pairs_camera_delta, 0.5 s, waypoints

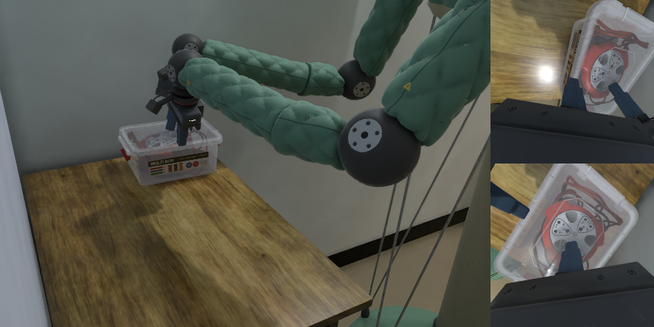R -204 -103 1214, -26 95 18, -94 -29 17, 0. L -162 -59 1127, -15 73 67, -43 -66 62, 0. Camera 1326, 3 -90 -44

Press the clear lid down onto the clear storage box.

R: position x=+0 y=+0 z=+0 rotation rx=+0.0 ry=+0.0 rz=-0.1 grip=+3 | L: position x=+0 y=+0 z=+0 rotation rx=+0.2 ry=+0.1 rz=+0.0
